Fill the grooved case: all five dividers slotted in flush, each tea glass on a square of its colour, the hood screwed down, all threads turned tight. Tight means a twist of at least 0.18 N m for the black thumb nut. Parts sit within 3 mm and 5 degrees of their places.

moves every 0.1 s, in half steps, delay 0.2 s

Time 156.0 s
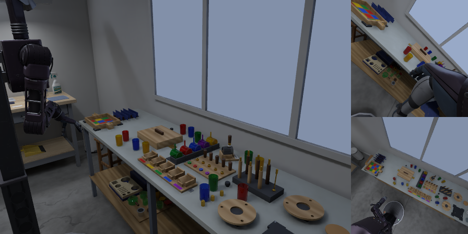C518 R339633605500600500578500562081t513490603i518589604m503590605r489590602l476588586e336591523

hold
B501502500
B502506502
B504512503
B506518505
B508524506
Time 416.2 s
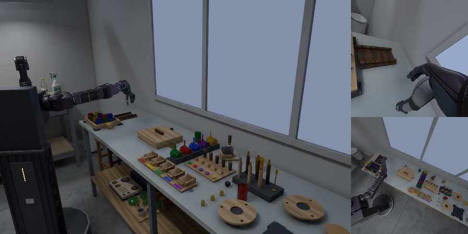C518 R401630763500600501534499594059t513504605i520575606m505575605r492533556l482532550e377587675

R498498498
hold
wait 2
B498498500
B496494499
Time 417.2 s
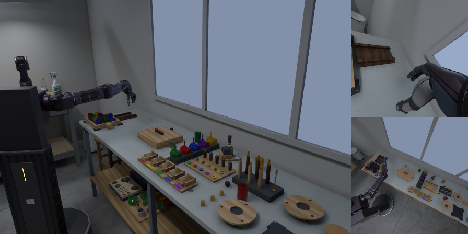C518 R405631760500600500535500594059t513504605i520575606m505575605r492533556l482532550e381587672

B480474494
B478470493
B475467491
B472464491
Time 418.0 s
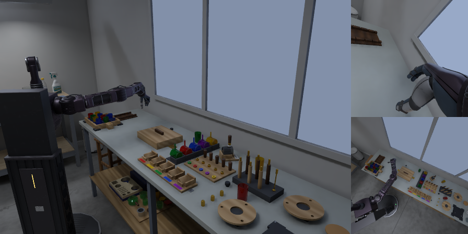C518 R439631734500600500539500592059t513504605i520575606m505575605r492533556l482532550e413587646

B462451488
B460449487
B459446487
B458445486
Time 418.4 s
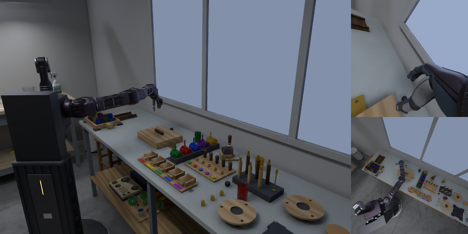C518 R466631712500600500542500591059t513504605i520575606m505575605r492533556l482532550e437587625

B456443486
B455442486
B455442485
B455442485
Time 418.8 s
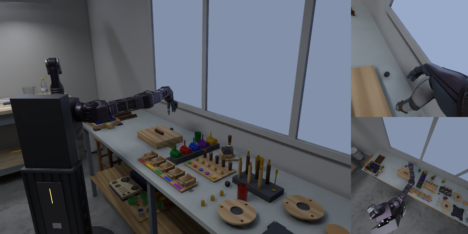C518 R492631690500600500546500589059t513504605i520575606m505575605r492533556l482532550e456587606

B455442485
B455441486
B456442486
B457444486
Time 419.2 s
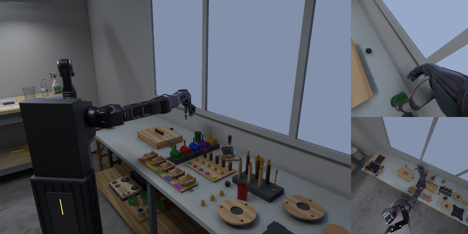C518 R525631657500600500550500586059t513504605i520575606m505575605r492533556l482532550e489587572

B456444486
B458446486
R496496498 B459447486
B461449487
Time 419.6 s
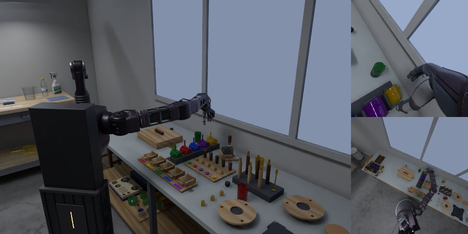C518 R553631628500600500554500584059t513504605i520575606m505575605r492533556l482532550e512587545

B463451488
B464454489
B466456489
B469459490
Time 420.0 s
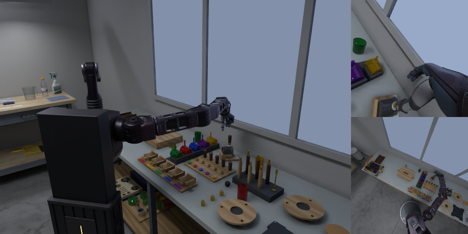C518 R576630601500600500557500582059t513504605i520575606m505575605r492533556l482532550e532587521

B472463491
B473465491
B476469492
B479473493
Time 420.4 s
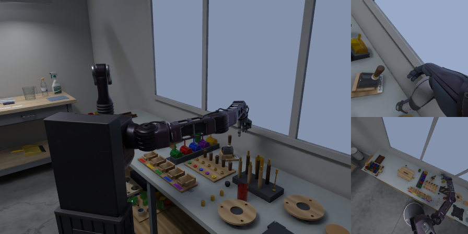C518 R594631580500600500560500580059t513504605i520575606m505575605r492533556l482532550e547587501

B483477494
B486481495
B488484496
B491488497
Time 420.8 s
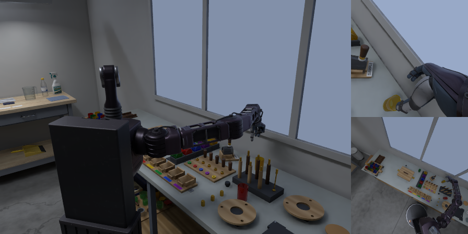C518 R605630565500600501561500579059t513504605i520575606m505575605r492533556l482532550e555587488

B494492498
hold
hold
hold
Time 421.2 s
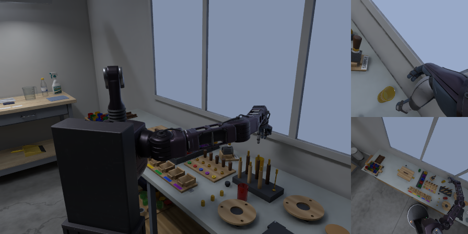C518 R610630559500600501562500579059t513504605i520575606m505575605r492533556l482532550e558587484

hold
hold
R498512498
R498528502
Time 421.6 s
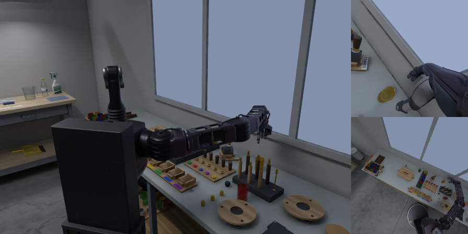C518 R609630559500600500562500579059t513504605i520575606m505575605r492533556l482532550e558587484

R500554504
R501574506
R501586506
R499584506
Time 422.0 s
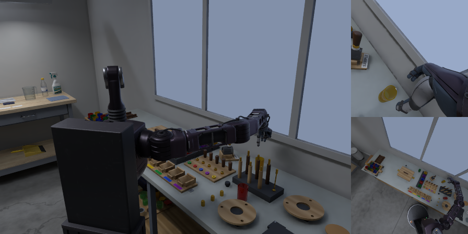C518 R609636560500600500562500579059t513504605i520575606m505575605r492533556l482532550e558590485

R500564504
R498542504
R498518500
R496504500
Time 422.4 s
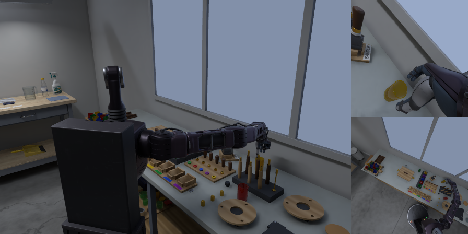C518 R610654561500600500562500579059t513504605i520575606m505575605r492533556l482532550e556598490

hold
hold
R498498498
hold
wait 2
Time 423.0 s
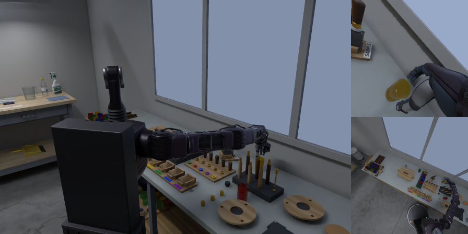C518 R610656561500600500562500579059t513504605i520575606m505575605r492533556l482532550e556599490

R500504504498502500500t500498500i500502500m500502501
R501512506
R501522506m500501500
R500526502
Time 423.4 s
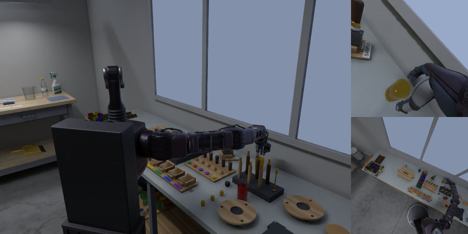C518 R611657562500600499563501578061t512502605i520576606m505577606r492533556l482532550e555600493

R498526500
R498520500
R496510500
hold
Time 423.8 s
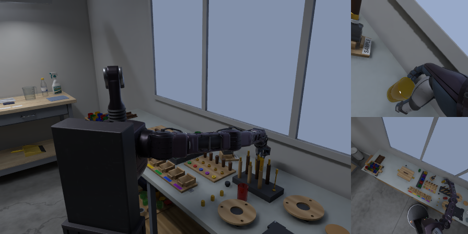C518 R611662562500600499563501578062t512502605i520576606m505576605r492533556l482532550e553603495

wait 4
R496496500
hold
hold
hold
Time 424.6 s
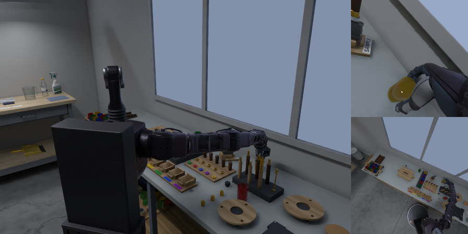C518 R611663563500600499563500578062t512502605i520576606m505576605r492533556l482532550e553604496

R496498498t500503500i500497500m500495500
R496500498
Rt500503500i500496500m500495500
Rt500503500i500497500m500495500
Rt500503500i500496500m500495500
Rt500503500i500496500m500495500
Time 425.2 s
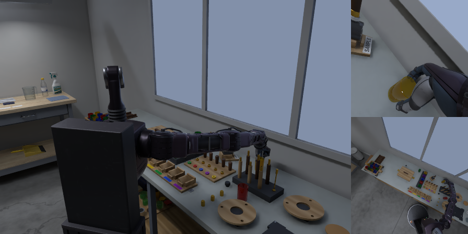C518 R611663563500600499563500578055t513505605i520573606m505571605r492533556l482532550e553604496

Rt500503500i500496500m500495500
Rt500504500i500496500m500495500
Ri500495500m500495500
Rt500504500i500495500m500499500
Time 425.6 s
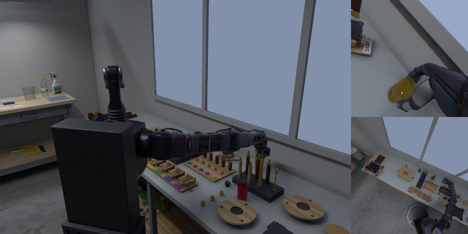C518 R611663563500600499563500578047t513508605i520569606m505566605r492533556l482532550e553604496

Rt500499500i500495500m500501500
Ri500499500m500499500
Rt500506499i500497499m500496499r500500499l500501499
Rt501514499i500495499m500493499r500500497l501500498
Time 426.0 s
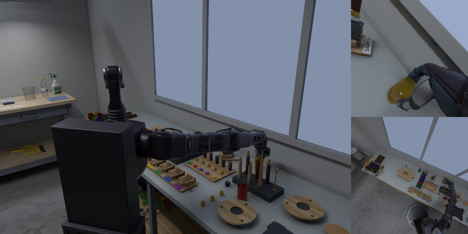C518 R611663563500600499563500578043t513509605i520564606m505564605r492533556l482532550e553604496

Rt501517498i499493499m500492498
Ri499493499l501500498
Rt501516498i499491499m500491498r500500498l501500498
R496488498r500500498
